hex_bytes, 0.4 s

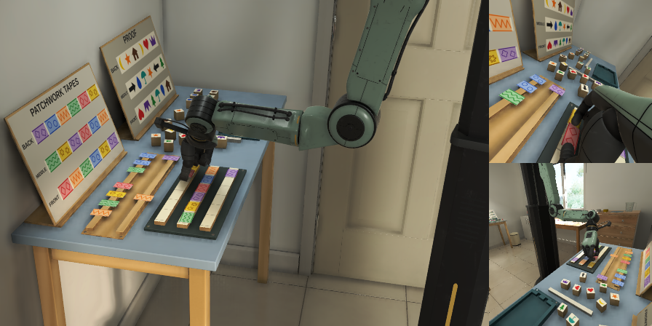R -131 736 1462, -22 98 4, 15 -1 99, 21, tips 22 28 128, 23 83 131, 8 52 84, -13 50 75. Base. Camera 1565, 1 43 90, 100 -3 0

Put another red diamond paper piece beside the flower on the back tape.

7DA8188137FA812888D42800800800800800800800800800800800800800800800
